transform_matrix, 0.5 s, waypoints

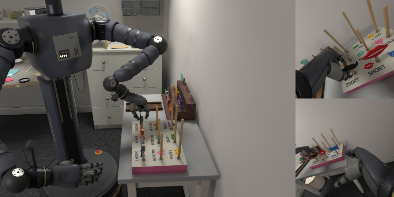R 545 -212 126, -39 80 -46, 88 47 8, 96, tips 15 -12 123, 21 106 124, 4 106 125, -13 107 122, -28 104 102. L 446 160 114, 13 12 -98, -65 -74 -17, 12, tips 15 -28 124, 15 -66 125, 6 -44 67, -10 -41 60, -22 -41 54. Base. Camera 1164 -497 719, -64 62 -46, 70 71 -1
right matrix: -0.283 0.877 -0.389 0.545 0.372 0.474 0.798 -0.212 0.884 0.082 -0.460 0.126; gripper: 0.096; thumb: 0.015 -0.012 0.123; index: 0.021 0.106 0.124; middle: 0.004 0.106 0.125; ring: -0.013 0.107 0.122; little: -0.028 0.104 0.102
left matrix: 0.749 -0.650 0.129 0.446 -0.662 -0.740 0.118 0.160 0.018 -0.174 -0.985 0.114; gripper: 0.012; thumb: 0.015 -0.028 0.124; index: 0.015 -0.066 0.125; middle: 0.006 -0.044 0.067; ring: -0.010 -0.041 0.060; little: -0.022 -0.041 0.054
base: 0.000 0.000 0.000

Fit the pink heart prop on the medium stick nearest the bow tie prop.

right matrix: -0.283 0.877 -0.389 0.545 0.372 0.474 0.798 -0.212 0.884 0.081 -0.460 0.125
left matrix: 0.749 -0.640 0.173 0.447 -0.663 -0.728 0.175 0.159 0.014 -0.246 -0.969 0.128; gripper: 0.011; thumb: 0.015 -0.028 0.125; index: 0.015 -0.065 0.125; middle: 0.006 -0.043 0.073; ring: -0.010 -0.041 0.064; little: -0.021 -0.039 0.058
